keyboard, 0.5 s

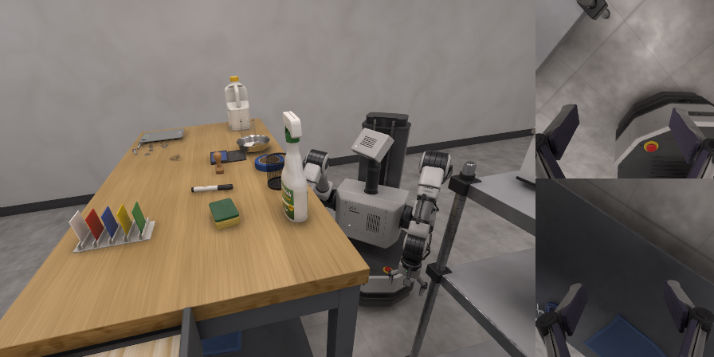R 18 937 1021, -21 94 28, 64 35 -69, 84. L 479 899 751, 0 100 0, -83 0 55, 96. Camera 1339, -3 45 89, 100 7 0

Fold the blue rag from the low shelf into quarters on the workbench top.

R> a79 f21 s115 k16 e18 j15
